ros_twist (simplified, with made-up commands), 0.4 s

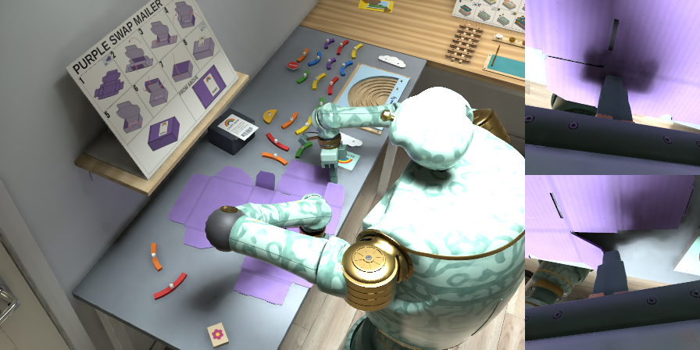R 411 -211 42, -31 13 -94, 44 -86 -26, 0. L 311 53 15, 1 0 -100, 34 -94 0, 0. Base. Camera -126 763 1272, 43 -51 -74, -77 -64 -1

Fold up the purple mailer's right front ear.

right_twist: {linear: {x: -0.057, y: 0.142, z: 0.008}, angular: {x: 0.21, y: -0.14, z: -0.35}}
right_gripper: {position: 0.000}
left_twist: {linear: {x: 0.000, y: 0.000, z: 0.000}, angular: {x: 0.00, y: 0.00, z: 0.00}}
left_gripper: {position: 0.000}
cmd_vel: {linear: {x: 0.000, y: 0.000}, angular: {z: 0.002}}
